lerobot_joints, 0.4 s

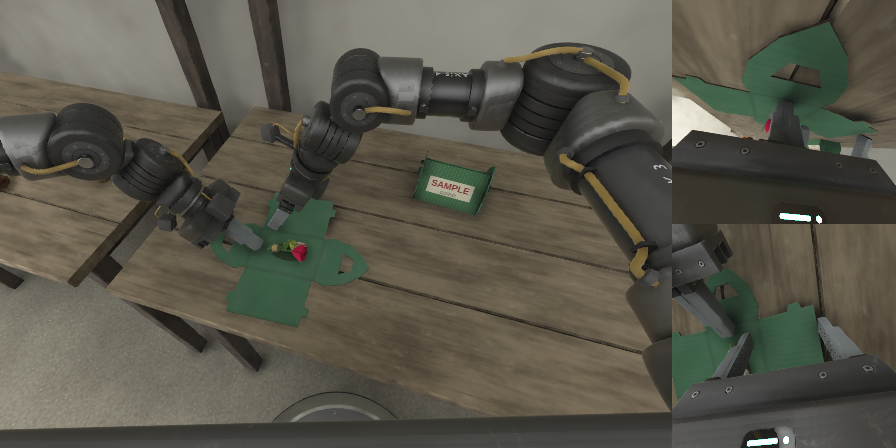R joints 91 6 -93 91 -58 -2 -81, 520 95 33, 9 48 -88, 97 -24 -3, 87. L joints 90 47 -103 114 -44 19 57, 443 144 17, -15 -64 -75, 97 -23 0, 0. Torso joints 607. Base. Head -1 53. Camera 123 -2 495, 60 -1 -80, -2 -100 0
{"right_j1.pos": 90.8, "right_j2.pos": 6.0, "right_j3.pos": -93.3, "right_j4.pos": 91.5, "right_j5.pos": -58.1, "right_j6.pos": -2.2, "right_j7.pos": -80.8, "right_grip.pos": 79, "left_j1.pos": 90.0, "left_j2.pos": 47.5, "left_j3.pos": -102.6, "left_j4.pos": 114.3, "left_j5.pos": -44.4, "left_j6.pos": 19.2, "left_j7.pos": 57.1, "left_grip.pos": 0, "t1.pos": 607.4, "forward.pos": 0.0, "left.pos": 0.0, "turn_left.pos": 0.0, "pan.pos": -1.3, "tilt.pos": 53.0}

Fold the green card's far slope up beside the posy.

{"right_j1.pos": 93.4, "right_j2.pos": 5.5, "right_j3.pos": -91.0, "right_j4.pos": 94.6, "right_j5.pos": -60.6, "right_j6.pos": -0.6, "right_j7.pos": -76.1, "right_grip.pos": 78, "left_j1.pos": 89.3, "left_j2.pos": 47.0, "left_j3.pos": -103.1, "left_j4.pos": 113.9, "left_j5.pos": -44.5, "left_j6.pos": 18.2, "left_j7.pos": 56.9, "left_grip.pos": 0, "t1.pos": 606.5, "forward.pos": 0.1, "left.pos": 0.0, "turn_left.pos": 0.0, "pan.pos": -1.2, "tilt.pos": 53.0}
